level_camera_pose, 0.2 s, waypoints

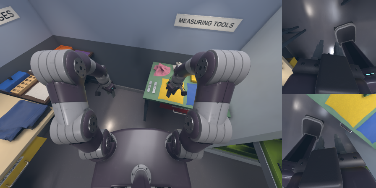R 218 580 387, 0 100 0, 86 0 50, 36. L -223 580 387, 0 100 1, 87 1 -49, 37. Base. Head 0 56. Camera 1594, 0 83 56, 100 0 0
R554645347500600500586500550036 L444645347500600501587501451037 B500500500 E500500

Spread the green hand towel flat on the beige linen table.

L444645347500600501587500451037 B485461454
